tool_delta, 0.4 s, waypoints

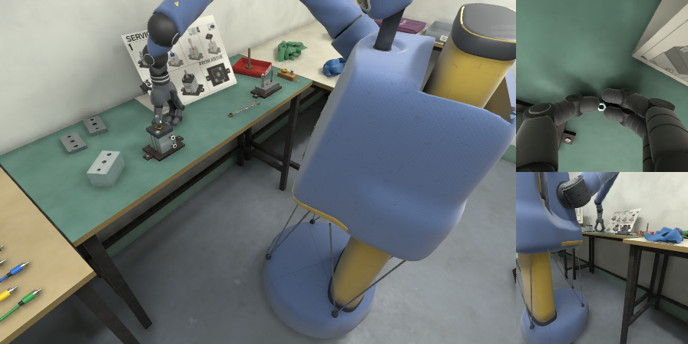R -310 619 886, -1 100 0, 36 0 93, 4, tips 0 -15 158, 15 9 160, -15 14 160. Base. Camera 1420, 3 69 72, 100 -4 0

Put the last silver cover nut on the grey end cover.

R500500495500500500496t500503499i500499499m500497499
